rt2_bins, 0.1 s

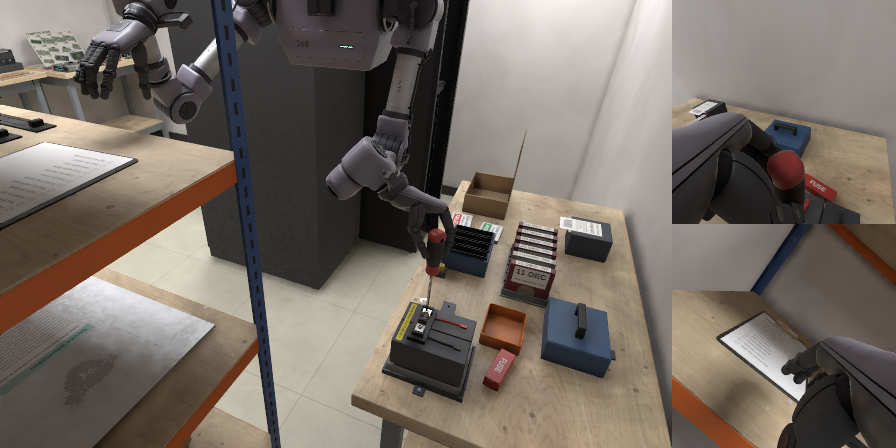R 537 -224 544, 26 -2 -97, 96 5 26, 96, tips 15 -12 123, 26 105 124, 5 106 125, -16 106 122, -40 102 103. L 433 390 276, 38 34 -86, 64 -77 -2, 24, tips 15 -26 124, 22 -66 125, 5 -65 125, -12 -43 56, -28 -41 51. Base. Camera 1144 476 755, -79 -33 -52, -39 92 0

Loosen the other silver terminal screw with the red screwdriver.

0 128 128 128 128 128 128 0 128 128 128 128 128 128 128 128 128 128 128 128 128 128 128 129 130 130 127 129 83 230 128 128 128 128 128 128 128 128 128 128 128 128 128 128 128 128 128 128
